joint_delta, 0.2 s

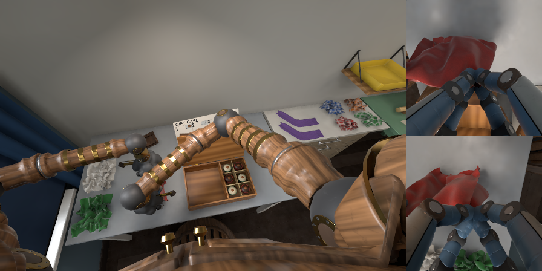R joints -4 61 -110 112 47 -91 -11, 328 187 187, 19 0 -98, -68 72 -13, 2, tips 0 -12 176, 9 -1 175, -1 9 176, -12 -1 175. L joints 56 69 -119 123 60 -80 -61, 454 185 193, -7 0 -100, 72 69 -5, 6, tips 0 11 180, 9 1 183, -3 -15 181, -14 -2 182. Torso joints 577. Base. Camera 107 -10 1009, 55 -11 -83, -19 -98 0

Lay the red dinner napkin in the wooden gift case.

R531492482510502516488498t500508495i487501492m501487491r512500492 L477483503477509498502494t500483489i470499482m502527483r528501482 B500500500
